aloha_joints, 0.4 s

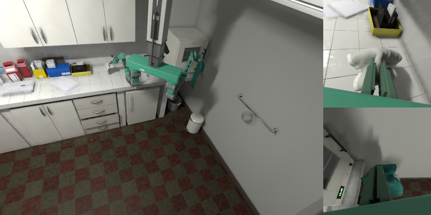R joints 14 9 96 47 22 -119 -129, 533 -446 515, 68 -49 -55, -59 -81 0, 3. L joints 47 7 51 60 98 108 20, 284 802 196, -31 74 -60, 92 39 0, 9. Torso joints 404. Base. Camera -1405 -518 1512, 67 17 -72, 36 -92 12
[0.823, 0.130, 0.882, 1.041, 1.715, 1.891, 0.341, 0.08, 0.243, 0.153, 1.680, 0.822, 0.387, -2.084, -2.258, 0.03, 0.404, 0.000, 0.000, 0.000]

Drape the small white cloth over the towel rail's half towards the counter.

[0.741, -0.074, 1.049, 1.279, 1.758, 1.924, 0.096, 0.04, 0.242, 0.153, 1.679, 0.822, 0.385, -2.084, -2.256, 0.00, 0.404, 0.000, 0.000, 0.000]
